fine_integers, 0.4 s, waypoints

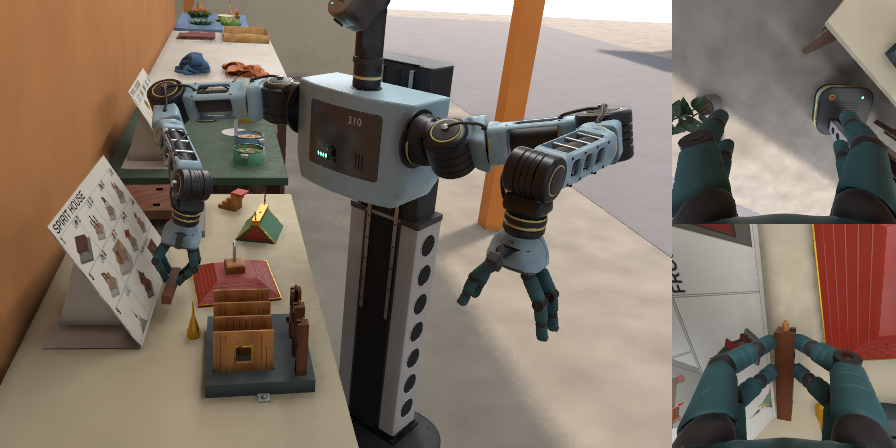R 395 -234 804, 15 -15 -98, -70 69 -21, 12, tips 19 -13 129, 19 15 131, -19 15 130, -19 -14 129. L 303 505 1007, 0 0 -100, 0 -100 0, 112, tips 19 66 131, 19 -66 131, -19 -66 131, -19 66 131. Base. Camera 1121 838 1500, -70 -59 -40, -66 75 6
39529,-23357,80441,-11737,28068,-2982,1245,1857,-1346,12947,1857,1519,13070,-1857,1511,13021,-1857,-1392,12946,30332,50534,100651,31398,0,-36,11170,1856,6612,13103,1857,-6616,13100,-1857,-6616,13100,-1857,6616,13100,0,0,0

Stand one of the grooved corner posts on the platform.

37440,-21297,86105,-11783,28127,-3062,0,1857,1376,11375,1857,-2575,10132,-1857,-2486,10220,-1857,2410,10274,30332,50549,100645,31405,0,-17,11170,1856,6612,13103,1857,-6616,13100,-1857,-6616,13100,-1857,6616,13100,5,8,1
